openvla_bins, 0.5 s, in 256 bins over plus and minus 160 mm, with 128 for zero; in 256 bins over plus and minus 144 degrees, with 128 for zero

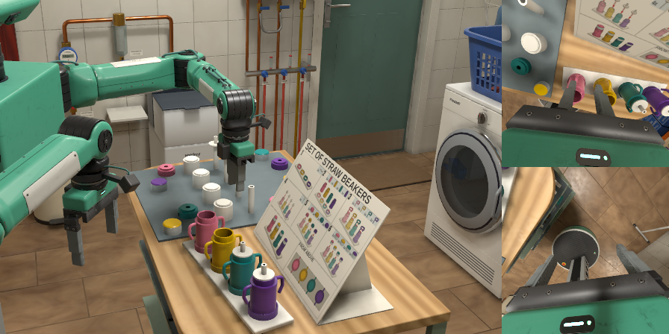R -287 139 1147, -2 91 41, -30 39 -87, 110. L -37 40 1560, -1 91 41, 47 36 -81, 34. Base. Camera 873, 2 -91 -41

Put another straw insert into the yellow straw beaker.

128 128 128 128 128 128 255 119 90 212 128 128 128 78 128 128 128
